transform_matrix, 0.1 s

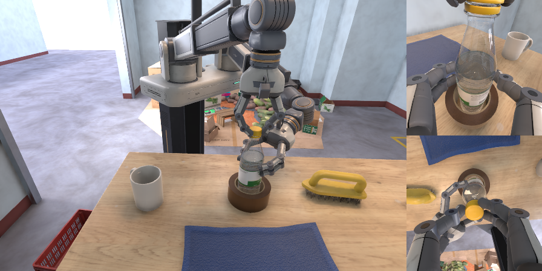R 620 -386 217, 0 0 -100, -75 -66 0, 20, tips 0 -21 145, 12 14 145, -12 19 146. L 621 -379 116, -1 -94 -34, -100 1 0, 51, tips 0 36 145, 12 -32 146, -12 -33 146. Camera 888 -802 462, -65 59 -48, 67 74 0
right matrix: 0.661 -0.750 -0.001 0.620 -0.750 -0.661 0.005 -0.386 -0.004 -0.002 -1.000 0.217; gripper: 0.020; thumb: 0.000 -0.021 0.145; index: 0.012 0.014 0.145; middle: -0.012 0.019 0.146
left matrix: -0.008 -1.000 -0.012 0.621 -0.341 0.014 -0.940 -0.379 0.940 -0.003 -0.341 0.116; gripper: 0.051; thumb: 0.000 0.036 0.145; index: 0.012 -0.032 0.146; middle: -0.012 -0.033 0.146

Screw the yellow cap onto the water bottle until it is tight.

right matrix: 0.475 -0.880 -0.001 0.619 -0.880 -0.475 0.006 -0.386 -0.005 -0.002 -1.000 0.216; gripper: 0.003; thumb: 0.000 0.004 0.134; index: 0.012 -0.002 0.138; middle: -0.012 -0.002 0.138
left matrix: -0.001 -1.000 -0.004 0.621 -0.341 0.004 -0.940 -0.380 0.940 0.001 -0.341 0.116; gripper: 0.037; thumb: 0.000 0.018 0.141; index: 0.012 -0.018 0.143; middle: -0.012 -0.019 0.143
